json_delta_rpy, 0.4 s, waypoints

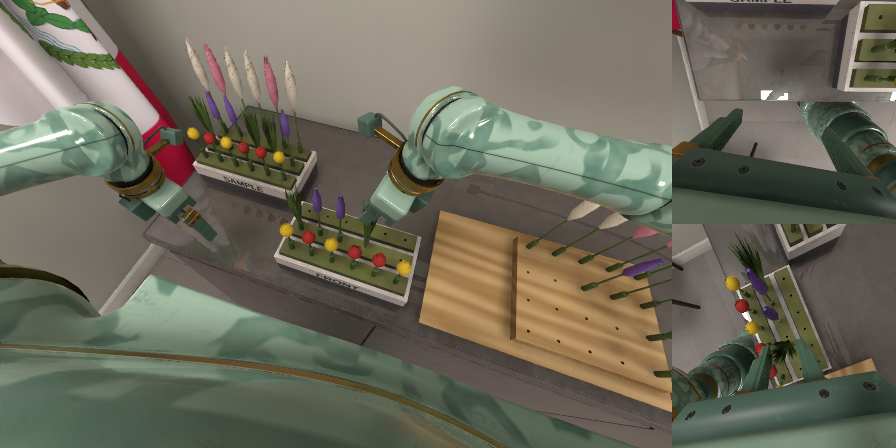R 378 42 250, 8 33 -94, 98 -21 1, 35. L 277 374 202, 6 -1 -100, -24 -97 0, 110. Base. Camera 114 22 639, 48 16 -86, 31 -95 0

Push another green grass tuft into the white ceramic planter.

{"right": {"position": {"x": 0.6, "y": 11.1, "z": -0.5}, "rotation": {"roll": 0.5, "pitch": -0.2, "yaw": 0.5}, "grip": 0.27}, "left": {"position": {"x": -0.2, "y": -0.8, "z": 0.3}}, "base": {"forward": 0.2, "left": 0.1, "turn_left": 0.0}}
